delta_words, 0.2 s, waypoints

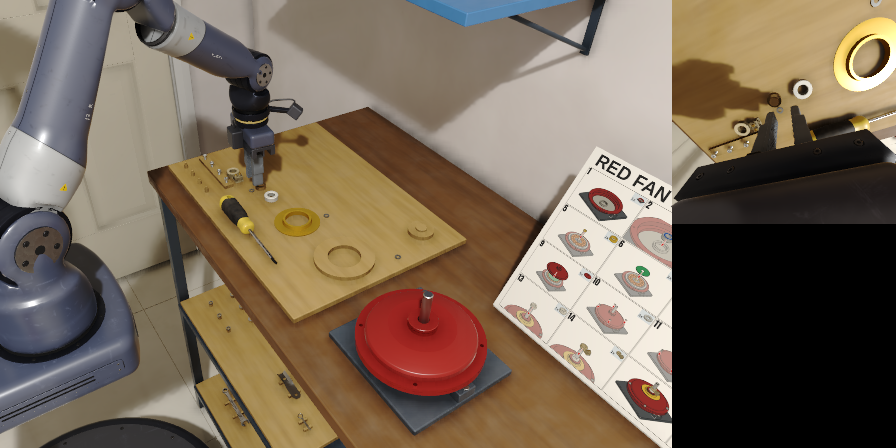R -142 660 989, 0 100 -1, 48 0 -88, 22. Base. Camera 715, 2 62 79, 100 -3 0

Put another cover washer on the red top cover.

R left 7 down 8 away 7 tipaway 0 B500500500
